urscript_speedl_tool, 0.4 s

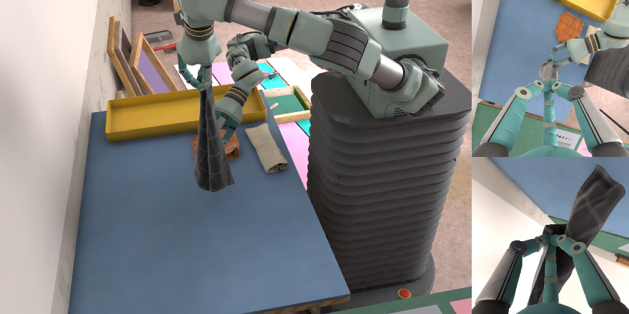R -120 775 1021, -50 50 -71, 82 0 -58, 0, tips 0 -10 148, 6 3 149, -4 4 148. L -114 542 972, -12 94 32, 50 -22 83, 0, tips 0 4 148, 2 -6 148, -8 -8 148. Base. Camera 961, -3 62 78, 100 5 0

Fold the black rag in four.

speedl(in_tool([0.005, -0.004, -0.015, 0.01, 0.09, -0.10]), a=5) # right
rq_move(224) # right
set_thumb([0.000, 0.000, 0.000]) # right
set_index([0.000, 0.000, 0.000]) # right
set_middle([0.000, 0.000, 0.000]) # right
speedl(in_tool([-0.033, -0.004, -0.001, -0.01, -0.01, 0.02]), a=5) # left
rq_move(224) # left
set_thumb([0.000, 0.000, 0.000]) # left
set_index([0.000, 0.000, 0.000]) # left
set_middle([0.000, 0.000, 0.000]) # left
set_base([0.000, 0.000, 0.000])
